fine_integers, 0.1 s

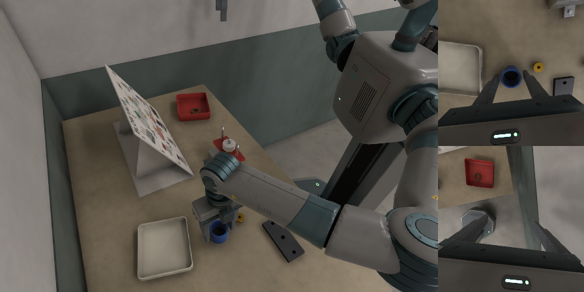R 521 -500 347, 0 0 -100, 0 -100 0, 128. L 644 317 28, 0 0 -100, -94 -34 0, 68. Base. Camera 705 638 694, -12 -70 -71, -99 15 2
52148,-50005,34672,-31406,-4,27,12800,64399,31728,2783,-25731,18000,14,6794,0,0,0

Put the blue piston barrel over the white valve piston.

52157,-50005,34666,-31391,-3,28,12800,64412,31742,2697,-25733,18001,30,4794,-3,-14,0
